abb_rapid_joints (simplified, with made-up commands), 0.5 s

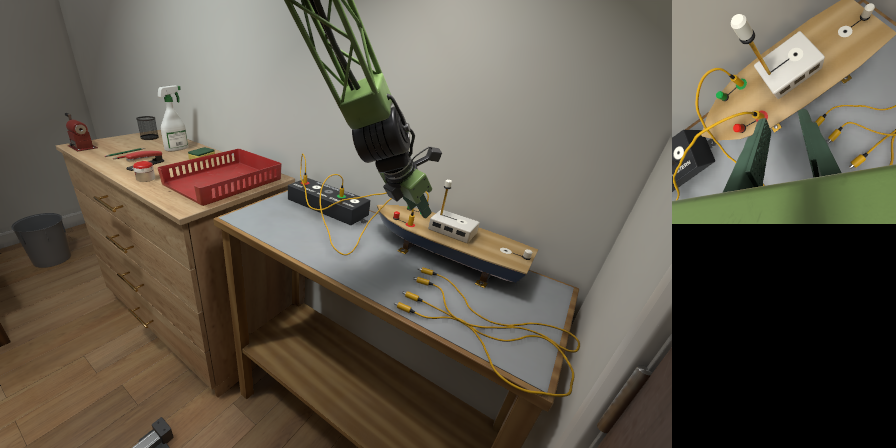R joints 6 55 92 -52 -8 46, 1084 -77 997, 61 5 -79, 4 -100 -3, 37. Torso joints 816. Base. Camera 549 -621 1345, 43 77 -48, 88 -46 6
MoveAbsJ [5.8,55.3,92.1,-51.7,-7.9,46.2], v10, fine, tool0;
g_MoveTo 36.7;
Set_torso [815.6];
Set_base [0.0,0.0,0.0];

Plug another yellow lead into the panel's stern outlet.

MoveAbsJ [5.1,56.8,83.0,-21.1,17.4,46.6], v300, fine, tool0;
g_MoveTo 42.7;
Set_base [0.0,0.1,0.0];
